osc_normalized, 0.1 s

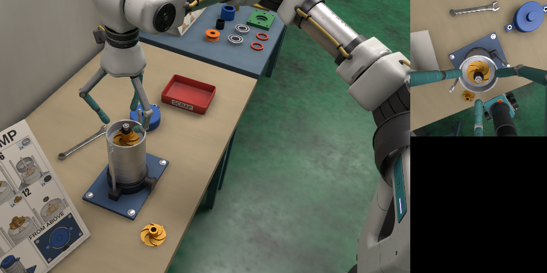R 602 -110 992, 0 0 -100, -86 -51 0, 65, tips 0 -39 189, 33 19 188, -33 19 188. Base. Camera 328 430 1573, 12 -69 -71, -95 -29 12

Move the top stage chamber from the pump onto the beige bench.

[0.000, 0.002, 0.008, 0.001, 0.001, -0.266, 0.01, 0.000, -0.024, 0.000, 0.075, 0.037, 0.017, -0.067, 0.037, 0.017, 0.000, 0.000, 0.000]
